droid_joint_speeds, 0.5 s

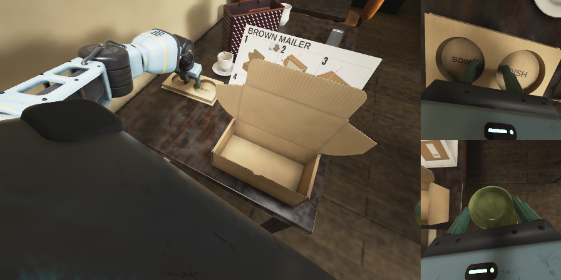R joints 111 75 -91 124 -118 56 38, 514 -320 180, 53 17 -83, 31 -95 1, 92. L joints 99 37 -87 34 -94 56 7, 682 494 18, 28 6 -96, 17 -99 -2, 55. Torso joints 377. Base. Head 35 57. Camera 182 40 565, 45 31 -84, 58 -82 0

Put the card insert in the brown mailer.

[0.00, 0.00, 0.00, 0.00, 0.00, 0.00, 0.00, 0.25, 0.00, 0.00, 0.00, 0.00, 0.00, 0.00, 0.02, 0.86, 0.000, 0.000, 0.000, 0.000, 0.00, 0.00]
